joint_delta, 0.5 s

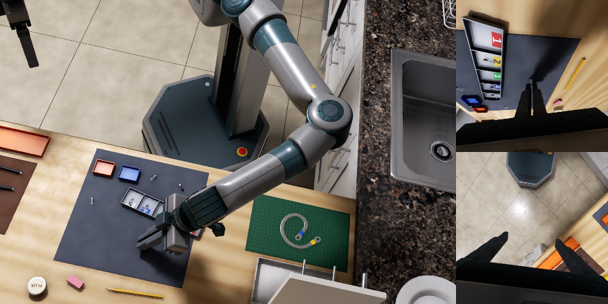R joints 104 -2 -87 65 -78 98 -112, 642 110 173, 0 0 -100, 0 100 0, 128. L joints 51 97 -62 89 114 -52 -37, 522 693 27, 51 -20 -84, 37 93 0, 5. Torso joints 663. Camera 635 1122 1188, -30 -44 -85, -91 40 12

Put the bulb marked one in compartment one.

R500500500501500500500500 L522568469521605447335501
